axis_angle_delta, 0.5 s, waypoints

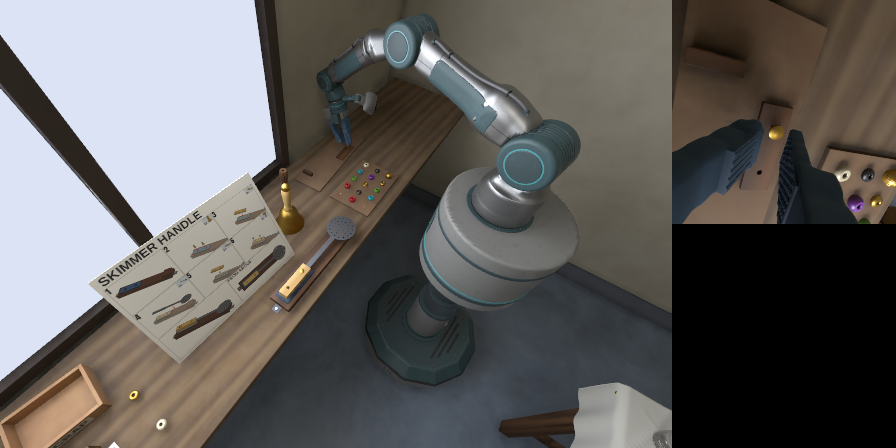R 633 -129 53, -36 -6 -93, -92 -15 37, 18. Base. Camera 53 698 863, 35 -48 -81, -76 -64 5

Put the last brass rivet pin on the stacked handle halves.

position: -0.8 -0.8 -2.2
base: 0.0 0.0 0.0
